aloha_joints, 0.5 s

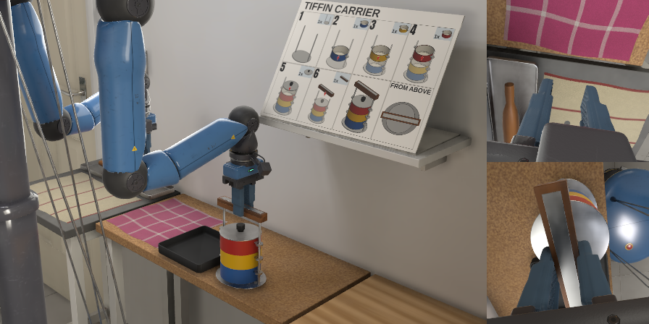R joints 11 -9 118 0 -109 -99, 367 -273 195, 0 0 -100, -100 5 0, 23. L joints 6 7 98 0 -106 -101, 478 255 186, 0 0 -100, -100 9 0, 32. Torso joints 830. Base. Camera -792 -1335 876, 69 64 -34, 68 -74 0
[0.101, 0.129, 1.718, 0.000, -1.848, -1.759, 0.34, 0.196, -0.159, 2.064, 0.000, -1.902, -1.719, 0.25, 0.830, 0.000, 0.000, 0.000]

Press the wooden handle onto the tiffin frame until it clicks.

[0.102, 0.127, 1.718, 0.000, -1.845, -1.760, 0.34, 0.195, -0.163, 2.053, 0.000, -1.887, -1.719, 0.45, 0.830, 0.000, 0.000, 0.000]
